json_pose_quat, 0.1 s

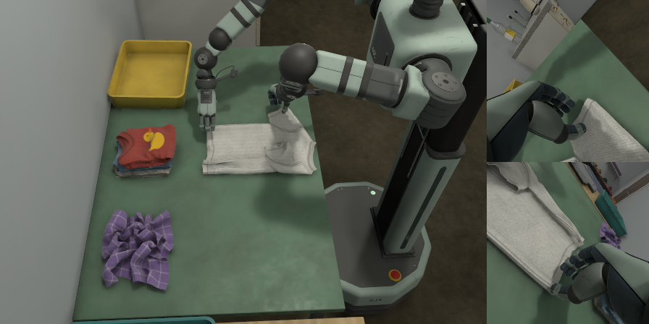R 568 -92 818, 1 0 -100, 5 100 0, 24, tips 12 21 105, 17 58 106, 4 58 105, -11 58 102. L 344 -156 818, 1 -1 -100, -30 96 -1, 30, tips 12 -18 104, 18 -60 105, 3 -61 106, -10 -61 102. Base. Camera 515 934 1920, -3 -62 -79, -100 5 -1
{"right": {"position": [0.568, -0.092, 0.818], "rotation": [0.006, 0.026, 1.000, 0.001], "gripper": 0.024, "thumb": [0.012, 0.021, 0.105], "index": [0.017, 0.058, 0.106], "middle": [0.004, 0.058, 0.105], "ring": [-0.011, 0.058, 0.102]}, "left": {"position": [0.344, -0.156, 0.818], "rotation": [0.004, -0.150, 0.989, -0.005], "gripper": 0.030, "thumb": [0.012, -0.018, 0.104], "index": [0.018, -0.060, 0.105], "middle": [0.003, -0.061, 0.106], "ring": [-0.010, -0.061, 0.102]}, "base": [0.000, 0.000, 0.000]}

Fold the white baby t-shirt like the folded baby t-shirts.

{"right": {"position": [0.569, -0.092, 0.813], "index": [0.017, 0.057, 0.106], "middle": [0.004, 0.058, 0.106]}, "left": {"position": [0.344, -0.154, 0.814], "index": [0.018, -0.060, 0.106]}}
